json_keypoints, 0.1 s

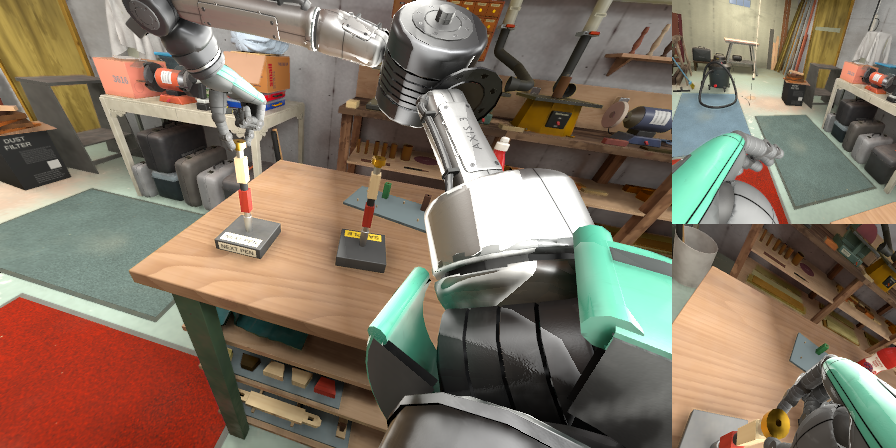R 555 -354 1163, 0 0 -100, 10 -99 0, 13, tips 15 26 124, 16 65 125, 6 44 66, -10 41 59, -21 41 54. L 448 54 1235, 38 -65 -66, -91 -38 -15, 96, tips 15 12 123, 21 -106 124, 4 -106 125, -13 -107 122, -28 -104 102. Base. Head -52 30. Camera 108 -71 1321, 47 -68 -56, -78 -62 9
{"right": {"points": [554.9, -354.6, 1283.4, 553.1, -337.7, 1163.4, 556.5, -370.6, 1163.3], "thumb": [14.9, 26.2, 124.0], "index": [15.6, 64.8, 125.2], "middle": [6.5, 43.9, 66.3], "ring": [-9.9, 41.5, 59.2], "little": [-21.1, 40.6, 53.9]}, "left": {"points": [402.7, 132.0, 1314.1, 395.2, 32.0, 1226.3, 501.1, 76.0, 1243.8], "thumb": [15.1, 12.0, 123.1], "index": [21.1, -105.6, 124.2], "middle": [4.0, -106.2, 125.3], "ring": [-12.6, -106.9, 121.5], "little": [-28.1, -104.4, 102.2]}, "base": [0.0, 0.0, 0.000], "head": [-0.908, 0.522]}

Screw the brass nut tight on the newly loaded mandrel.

{"right": {"points": [556.3, -353.6, 1282.4, 558.6, -344.0, 1162.4, 552.3, -362.9, 1162.5], "thumb": [16.0, 30.4, 123.1], "index": [16.1, 59.6, 123.9], "middle": [6.4, 43.9, 66.8], "ring": [-10.4, 41.1, 59.5], "little": [-20.2, 39.8, 54.4]}, "left": {"points": [403.0, 132.0, 1314.2, 395.5, 31.9, 1226.5, 501.4, 75.9, 1243.9]}, "base": [0.1, 0.0, 0.000], "head": [-0.907, 0.522]}
